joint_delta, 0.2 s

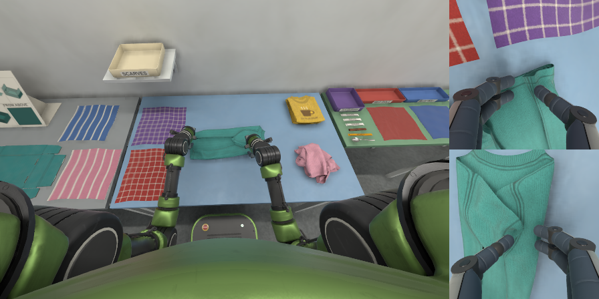R joints -9 -15 124 6 -50 167, 494 -151 806, 35 2 -94, -89 -31 -33, 27, tips 0 -23 146, 12 22 147, -12 22 146. L joints -8 -5 114 6 -47 162, 564 158 797, 38 4 -92, 87 -35 35, 27, tips 0 23 146, 12 -21 147, -12 -21 147. Torso joints 544. Base. Camera 97 -3 1531, 48 -2 -88, -4 -100 0

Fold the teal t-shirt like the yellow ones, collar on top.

R504511511512450490501t500499500i500501500m500501500 L504513509510447495502t500501500i500499500m500499500 B500500500
